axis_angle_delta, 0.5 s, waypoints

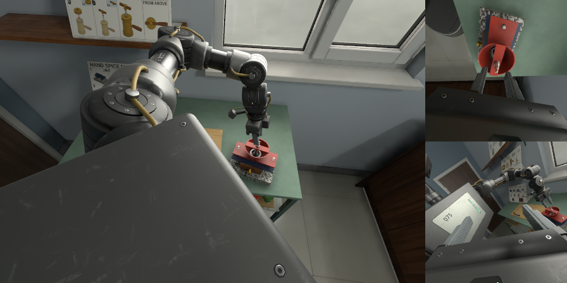R 362 -102 602, -37 93 -7, 88 32 -36, 110. L 472 363 226, 16 -18 -97, 81 59 3, 38. Head 60 54. Camera 87 63 823, 30 51 -81, 86 -51 0

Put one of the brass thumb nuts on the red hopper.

right position: 0.0 0.0 0.0; rotation: -0.06 0.05 -1.00 0.1
left position: -4.4 2.7 -1.1; rotation: 0.56 -0.20 -0.81 25.5; gripper: 4.4
